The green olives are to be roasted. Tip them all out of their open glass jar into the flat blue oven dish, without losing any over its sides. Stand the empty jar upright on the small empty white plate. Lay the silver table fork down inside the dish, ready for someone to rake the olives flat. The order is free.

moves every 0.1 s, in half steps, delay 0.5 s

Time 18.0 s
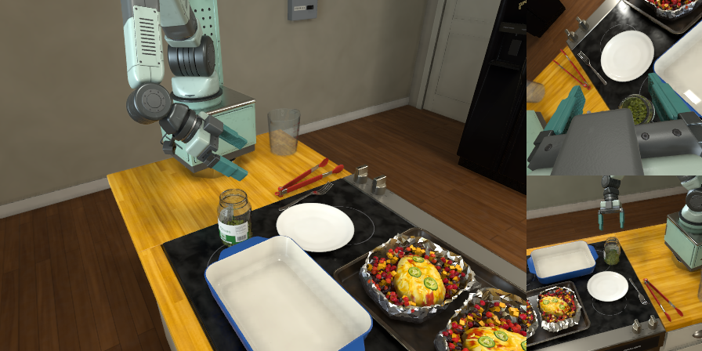C531 R487599425575563520506524403094e442493461

R462552485495476473500
R465554487495476473500
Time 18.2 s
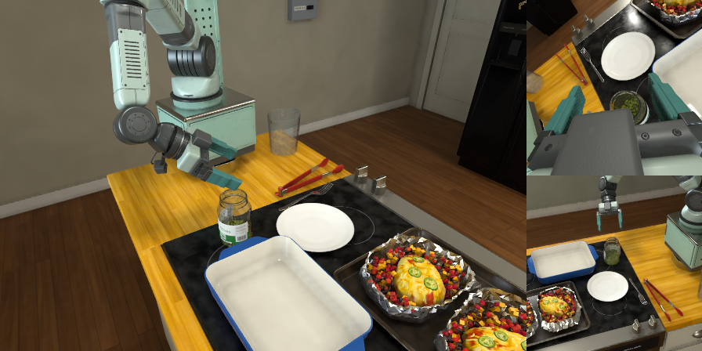C531 R483604423579555525517520404094e436501454

R471556490495480475500
R481558493497484479500
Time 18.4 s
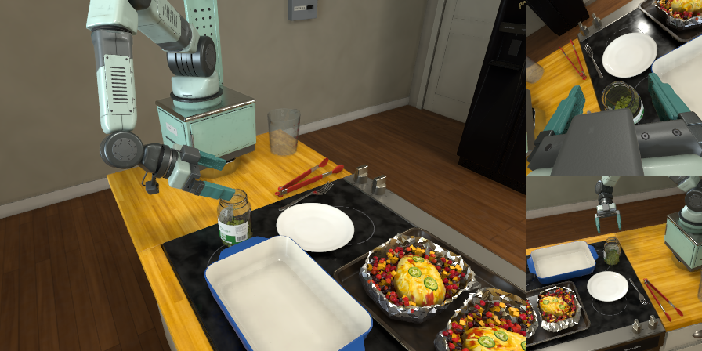C531 R478609421582547532528516405094e431510448

R492552501498488488500
R505536507e509538491
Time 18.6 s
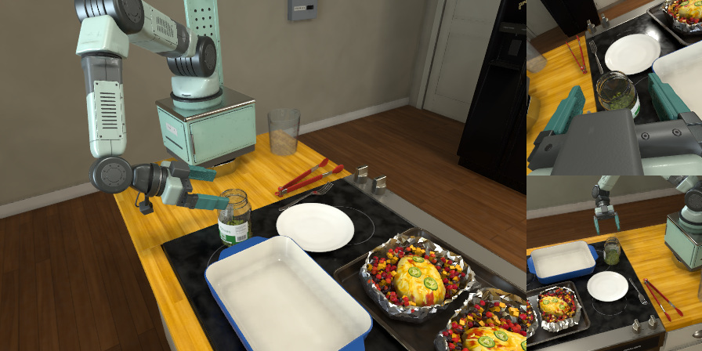C531 R473614419583539539538511408094e426521443

R509518505500500500500
hold
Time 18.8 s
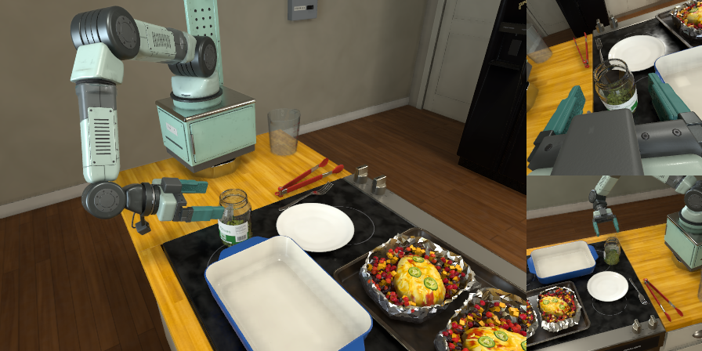C531 R470620418583532546547505412094e422532439

hold
R502500500
